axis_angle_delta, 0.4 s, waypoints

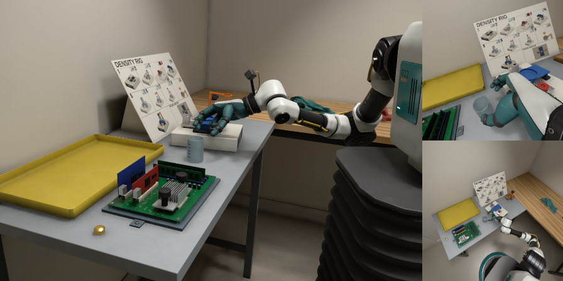R 501 -314 94, 59 51 -63, 68 -73 4, 66, tips 15 7 124, 24 88 126, 6 87 125, -10 40 66, -21 39 59. Base. Camera 426 657 396, 6 -94 -33, -100 -7 4

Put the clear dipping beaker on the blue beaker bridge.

position: -0.6 0.2 -0.2; rotation: 0.72 -0.24 -0.66 6.1; gripper: 6.6; thumb: 0.0 0.0 0.0; index: 0.0 0.0 0.0; middle: 0.0 0.0 0.0; ring: 0.0 0.0 0.0; little: 0.0 0.0 0.1
base: 0.0 0.0 0.0
